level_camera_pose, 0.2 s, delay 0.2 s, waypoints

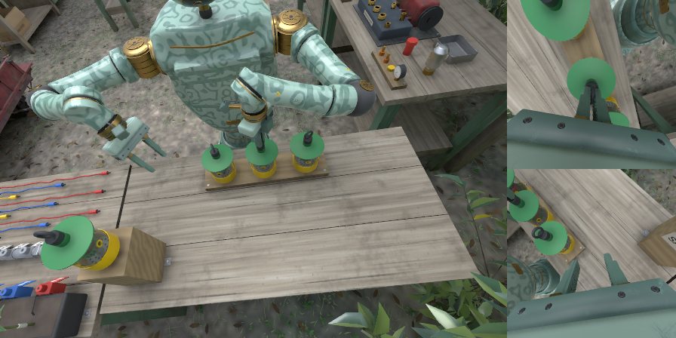R -348 522 355, 43 88 -20, -43 0 -90, 46. L -52 575 436, 1 100 0, 51 0 86, 6. Base. Camera 1581, -11 86 50, 99 12 0
R413631339543588480457500410046 L487644359501600500551500586006 B500500500

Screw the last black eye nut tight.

R413631339543588480457501410046 L487644359500600501586500550048
